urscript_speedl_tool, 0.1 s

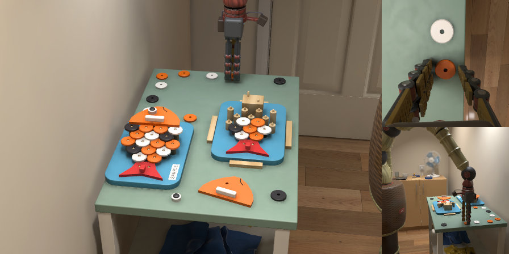R 114 860 1634, 0 100 0, 15 0 99, 43. Base. Camera 1669, -1 55 84, 100 2 0

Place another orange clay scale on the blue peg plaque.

speedl(in_tool([-0.001, -0.001, 0.015, 0.00, 0.00, 0.00]), a=5)
rq_move(172)
set_base([0.000, 0.000, 0.00])
